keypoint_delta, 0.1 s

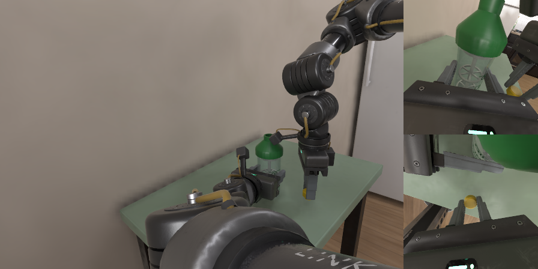R 236 379 543, 0 100 0, 21 0 98, 27. L 156 363 621, 57 17 80, 81 0 -58, 61. Camera 432, -3 36 93, 100 9 0

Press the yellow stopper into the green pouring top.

R492434507506500527495500474 L500500500492500506508500494
